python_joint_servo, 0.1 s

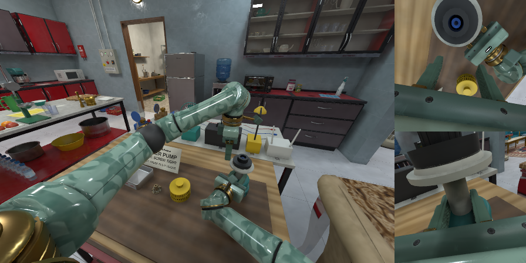R joints 69 -22 -98 48 6 -98 -45, 623 136 95, 99 -11 -6, -11 -99 0, 33. L joints 93 28 -61 79 138 -147 -143, 578 186 222, 1 -1 -100, -94 -33 -1, 58. Torso joints 266. Base. Head 35 28. Camera 172 52 529, 73 50 -47, 57 -82 0
right.servo_j([1.210, -0.378, -1.709, 0.846, 0.100, -1.710, -0.782])
right.gripper.move(0.033)
left.servo_j([1.630, 0.487, -1.069, 1.385, 2.404, -2.572, -2.504])
left.gripper.move(0.058)
torso.move(0.266)
base.move(0.000, 0.000, 0.000)
head.move(0.602, 0.489)

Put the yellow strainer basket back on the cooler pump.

right.servo_j([1.209, -0.382, -1.711, 0.836, 0.101, -1.705, -0.782])
right.gripper.move(0.023)
left.servo_j([1.655, 0.690, -1.156, 1.595, 2.464, -2.467, -2.437])
head.move(0.601, 0.491)
